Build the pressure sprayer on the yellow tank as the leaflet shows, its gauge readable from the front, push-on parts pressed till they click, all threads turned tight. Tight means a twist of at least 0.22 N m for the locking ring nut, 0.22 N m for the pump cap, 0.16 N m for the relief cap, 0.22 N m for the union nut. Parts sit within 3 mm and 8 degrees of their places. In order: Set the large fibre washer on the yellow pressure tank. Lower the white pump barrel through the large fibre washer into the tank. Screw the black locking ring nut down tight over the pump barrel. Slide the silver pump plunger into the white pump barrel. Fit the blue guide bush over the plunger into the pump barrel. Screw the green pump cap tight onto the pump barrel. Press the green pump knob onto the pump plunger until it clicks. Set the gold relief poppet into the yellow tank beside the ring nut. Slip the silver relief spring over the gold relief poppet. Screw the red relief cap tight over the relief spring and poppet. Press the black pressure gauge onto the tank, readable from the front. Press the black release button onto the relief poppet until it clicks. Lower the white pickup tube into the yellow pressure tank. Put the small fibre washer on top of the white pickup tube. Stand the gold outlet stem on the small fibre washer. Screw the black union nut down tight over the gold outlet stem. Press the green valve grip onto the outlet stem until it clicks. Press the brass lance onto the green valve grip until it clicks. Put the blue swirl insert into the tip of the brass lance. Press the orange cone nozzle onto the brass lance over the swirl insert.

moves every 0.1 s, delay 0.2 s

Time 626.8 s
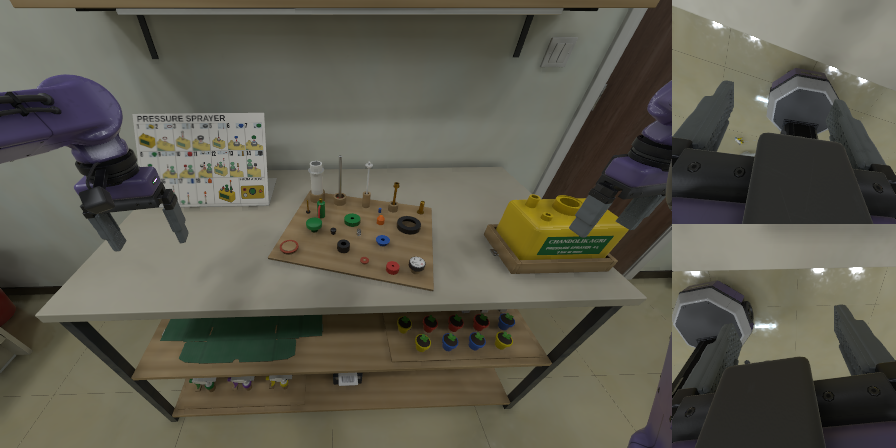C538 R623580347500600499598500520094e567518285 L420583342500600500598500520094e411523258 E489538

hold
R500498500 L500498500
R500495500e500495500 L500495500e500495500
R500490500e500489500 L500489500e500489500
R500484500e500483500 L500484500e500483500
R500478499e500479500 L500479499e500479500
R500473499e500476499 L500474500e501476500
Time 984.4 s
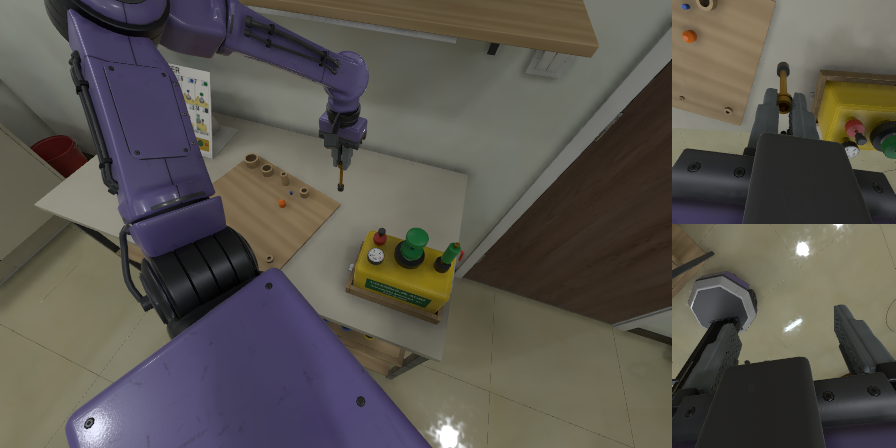C556 R665574188500600499567500426094e583512205 L508621375500600501588501453015e446526335 E548556

L541469460500519499500e516487491
L541470459500519500500e519488492
L542471459499518500500
L542472459499517500500
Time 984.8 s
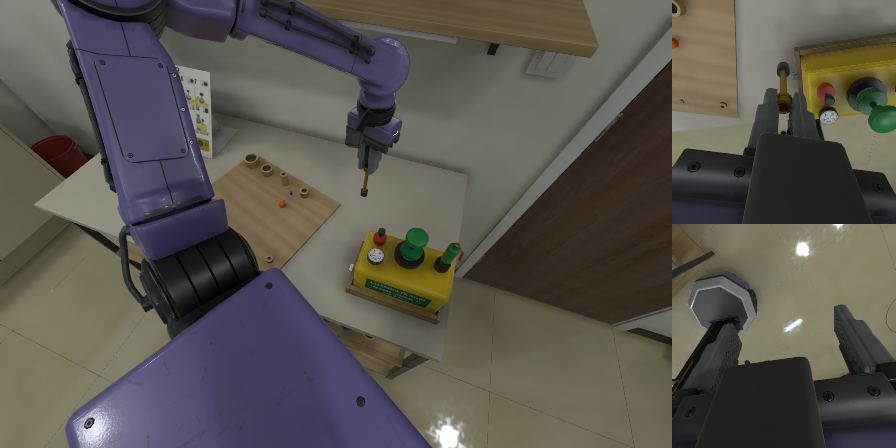C556 R665575188500600499567500426094e583512205 L522610361500600501575501434015e451521331 E548556

L543474460499516500500
L543475459500516500500e528491491
L544477458500514500500
L544478458499513499500
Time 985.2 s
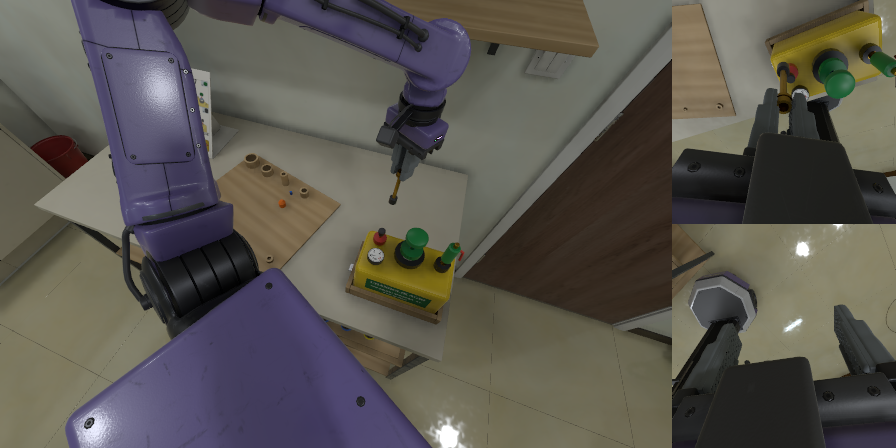C556 R665575188500600499567500426094e583512205 L537600347500600501560501420015e459516327 E548556

L545482458499512499500
L544487458499512499500
L540494462500510499500e535500490
L534503468500508499500
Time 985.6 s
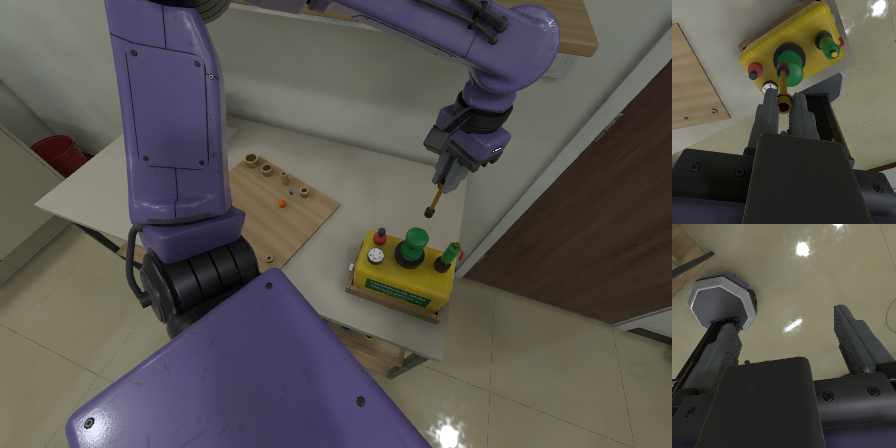C556 R665574188500600499567500426094e583512205 L553592332500600501546501411015e471513323 E548556

L524511478500506500500
L514516488499504500500
L506514495
L502508499500501499500
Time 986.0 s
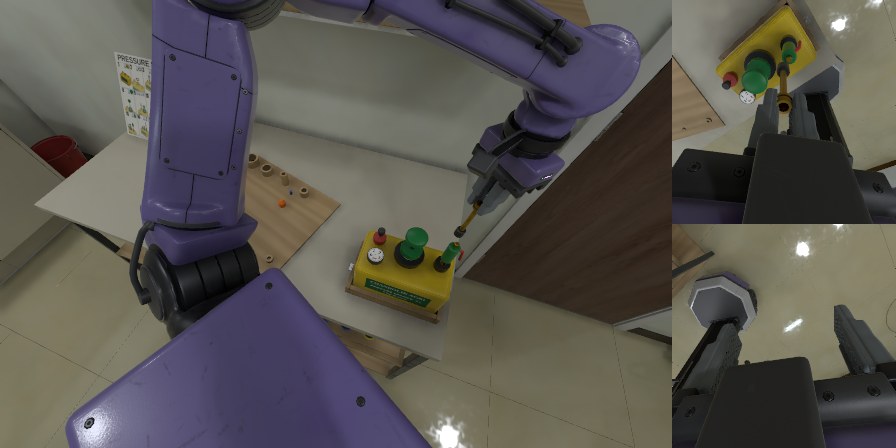C556 R665574188500600500567500426094e583512205 L564593321500600501537501407015e482513320 E548556

hold
hold
hold
L500501500
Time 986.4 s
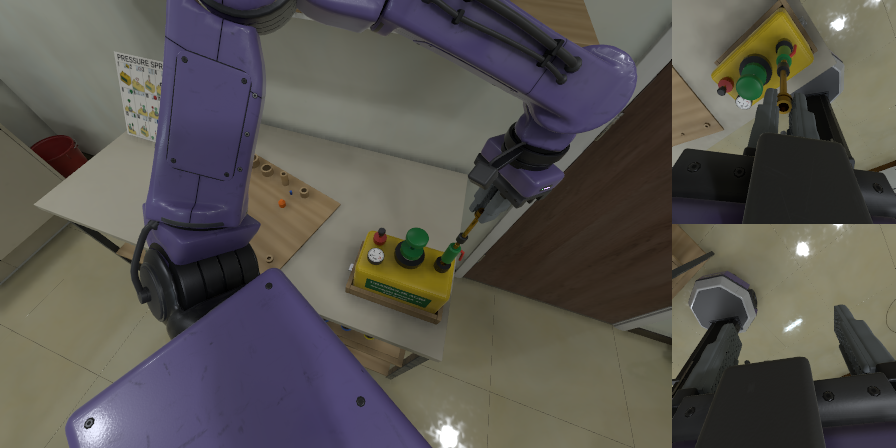C556 R665574188500600499567500426094e583512205 L565596320501600501535500407015e485514320 E548556

L500502500499500500500
L499504501
L499505501
L499506500
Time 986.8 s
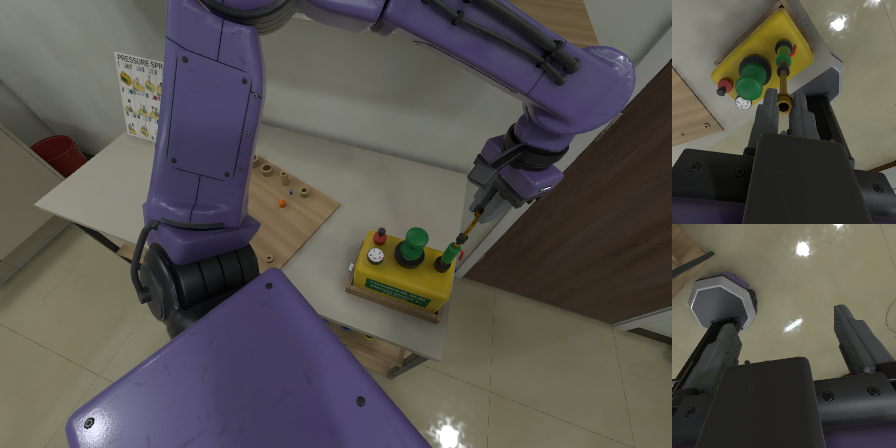C556 R665574188500600500567500426094e583512205 L565597320501600500535500407015e485514320 E548556

L500505500
L500505500499500500500
L500505500
L500505500
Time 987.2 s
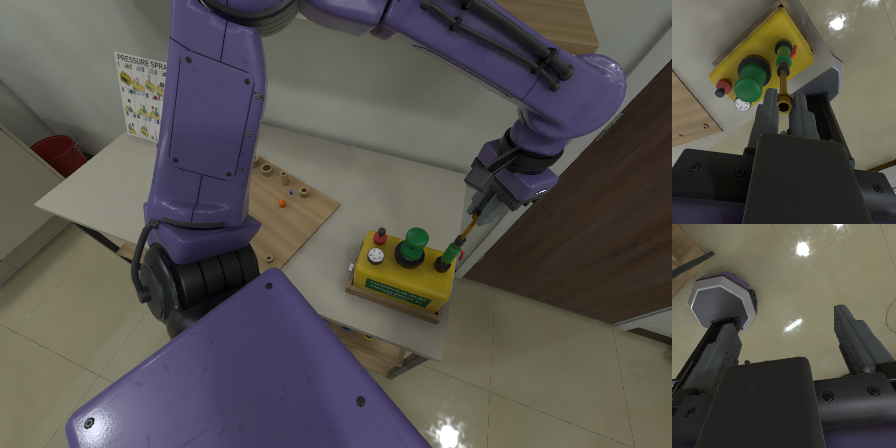C556 R665574188500600500567500426094e583512205 L565599320501600500536500407015e486515320 E548556

L500505500
L500506500
L500506500
L500506500
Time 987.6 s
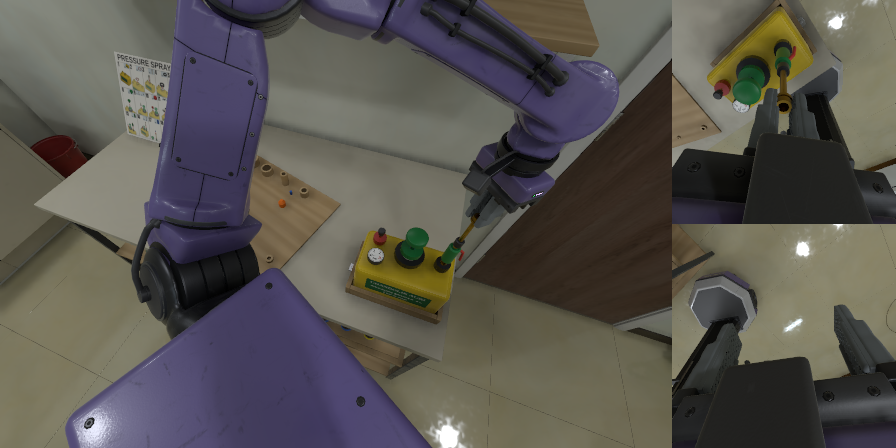C556 R665574188500600499567500426094e583512205 L565601320501600499536499407015e486516321 E548556

L499505500
L499505500
hold
L500500500
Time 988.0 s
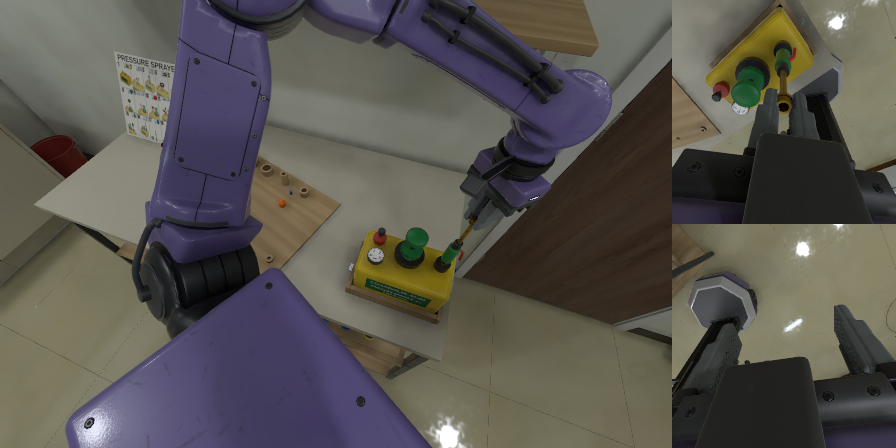C556 R665574188500600500567500426094e583512205 L565602320501600499535499407015e487516321 E548556

hold
hold
hold
hold
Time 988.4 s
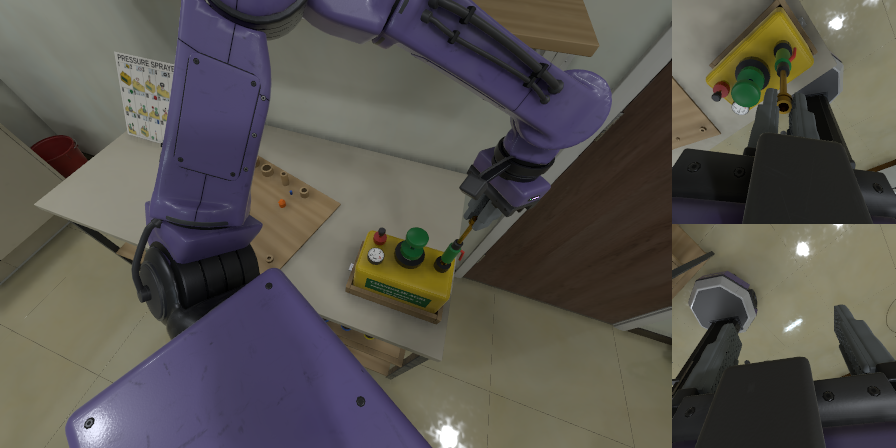C556 R665574188500600500567500426094e583512205 L565602320501600499535499407015e487516321 E548556

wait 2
L500502500
L500504500
L500507500
L500509500
L500512500
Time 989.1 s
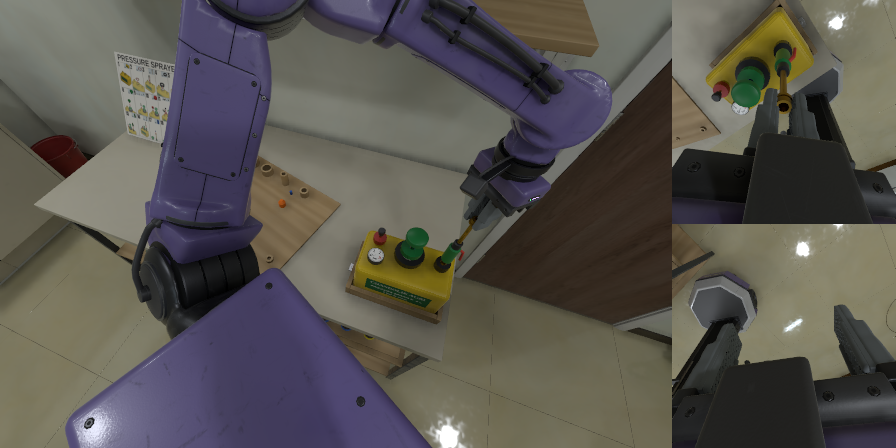C556 R665574188500600500567500426094e583512205 L565602320501600499536499407015e487516321 E548556

L500514501
L500516501
L500518501
L500520500
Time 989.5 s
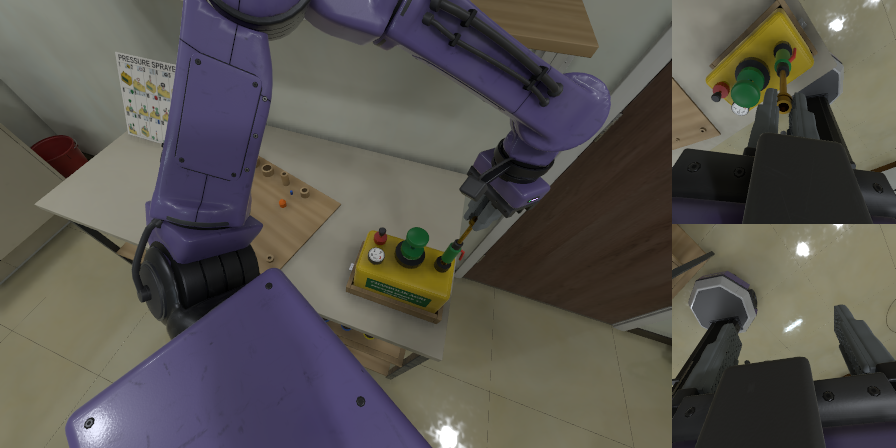C556 R665574188500600500567500426094e583512205 L566603321502600500536499407015e488516322 E548556

L500523500
L502501502499500501500
L503502503500500500500
hold
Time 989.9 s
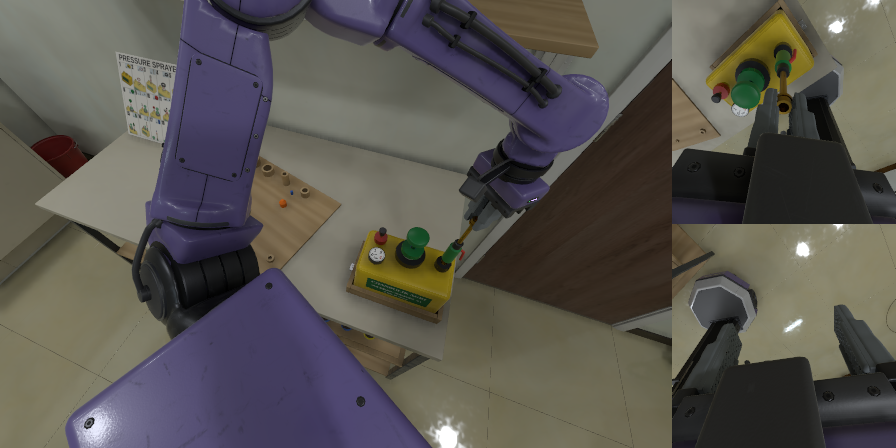C556 R665574188500600500567500426094e584512206 L566603321502600501536500407015e488516322 E548556

hold
hold
hold
L503502501500500500500
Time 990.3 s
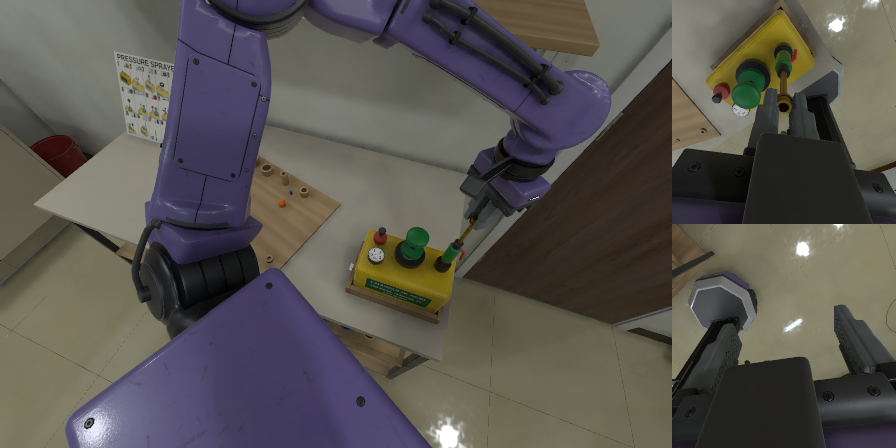C556 R665574188500600499567500426094e583512205 L566603321502600500536499407015e487516321 E548556

L502501501
hold
hold
hold
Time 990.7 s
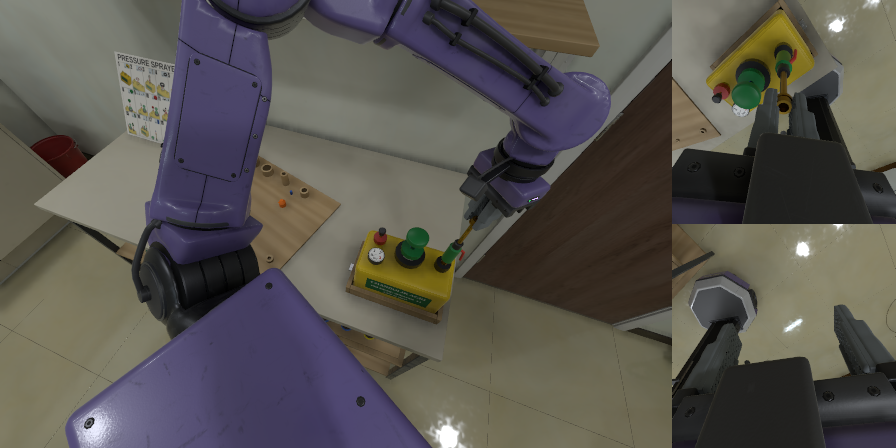C556 R665574188500600500567500426094e583512205 L566603321502600500536499407015e487516321 E548556

L501501501500500500511
hold
hold
hold
